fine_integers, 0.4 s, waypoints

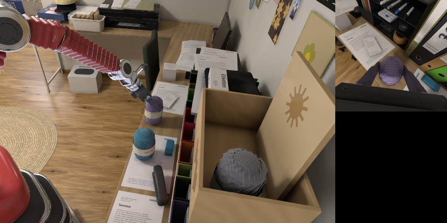R 777 -67 112, 57 -17 -80, -29 -96 1, 77. Camera 184 -693 781, 57 52 -64, 71 -70 7
77697,-6700,11179,28655,-4148,9446,7687

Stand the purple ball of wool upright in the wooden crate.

77656,-6653,11124,28649,-4145,9443,6542
